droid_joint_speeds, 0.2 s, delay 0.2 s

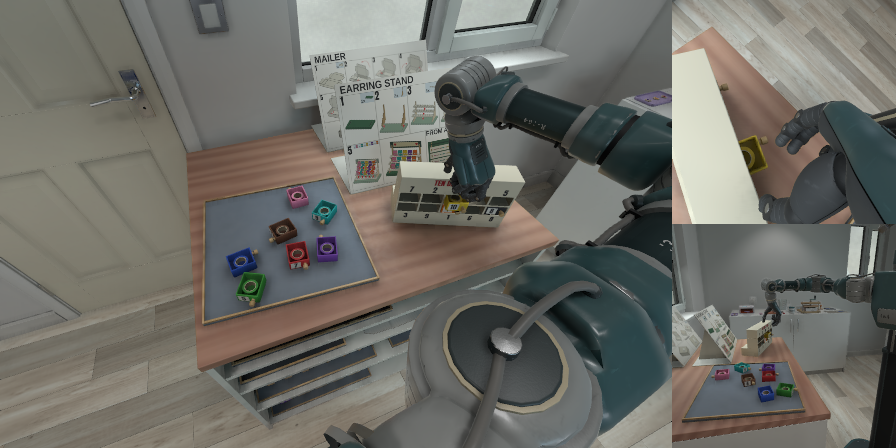R joints 81 113 -82 102 -98 103 6, 222 -627 1001, 33 -31 -89, -90 18 -40, 51, tips 15 14 124, 24 80 125, 6 80 125, -10 40 66, -21 39 60. Torso joints 700. Base. Head -50 48. Camera 101 -67 1420, 43 -51 -74, -77 -64 0

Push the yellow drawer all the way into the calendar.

[0.08, 0.06, -0.08, -0.14, 0.20, -0.26, 0.42, 0.47, 0.000, 0.000, 0.000, 0.000, 0.000, 0.000, 0.000, 0.000, 0.000, 0.000, 0.000, 0.000, 0.000, 0.000, 0.000, -0.001, 0.000, 0.000, 0.00, 0.00, 0.00]
